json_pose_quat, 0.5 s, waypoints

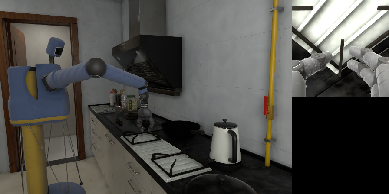R 740 -486 60, 7 8 -99, -74 67 0, 32, tips 0 -28 177, 15 26 178, -15 26 178. Base. Camera 244 -1937 496, 32 94 -12, 94 -33 -2
{"arm": {"position": [0.740, -0.486, 0.060], "rotation": [0.047, -0.405, 0.913, 0.021], "gripper": 0.032, "thumb": [0.000, -0.028, 0.177], "index": [0.015, 0.026, 0.178], "middle": [-0.015, 0.026, 0.178]}, "base": [0.000, 0.000, 0.000]}

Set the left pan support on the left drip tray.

{"arm": {"position": [0.740, -0.485, 0.059], "gripper": 0.019, "thumb": [0.000, -0.020, 0.177], "index": [0.015, 0.019, 0.178], "middle": [-0.015, 0.020, 0.178]}}
